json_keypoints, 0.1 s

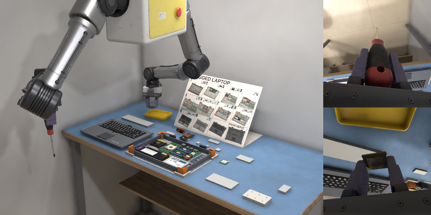R 268 -429 96, -4 14 -99, -94 -35 -1, 34. L 301 260 245, 0 0 -100, 84 -54 0, 31. Base. Camera -839 1282 829, 49 -80 -34, -86 -52 -1
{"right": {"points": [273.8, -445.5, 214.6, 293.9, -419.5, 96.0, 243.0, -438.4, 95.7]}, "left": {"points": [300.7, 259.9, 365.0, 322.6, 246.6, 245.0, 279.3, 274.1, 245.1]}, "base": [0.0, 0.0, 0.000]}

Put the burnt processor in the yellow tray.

{"right": {"points": [278.7, -492.7, 188.4, 298.0, -467.3, 69.8, 249.0, -485.0, 69.5]}, "left": {"points": [300.9, 259.9, 365.3, 318.9, 249.0, 245.3, 283.3, 271.6, 245.3]}}
